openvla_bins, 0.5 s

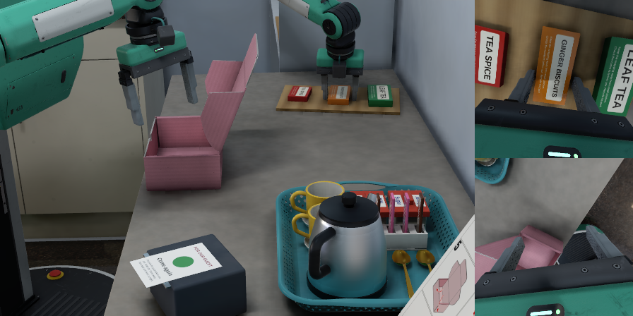R -124 -88 1315, 17 90 40, -79 37 -48, 100. L 256 -159 1909, 7 78 63, 98 5 -18, 61. Base. Camera 1460, -3 -91 -41

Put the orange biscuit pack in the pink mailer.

128 128 128 128 128 128 233 128 128 128 128 128 128 118 128 128 128
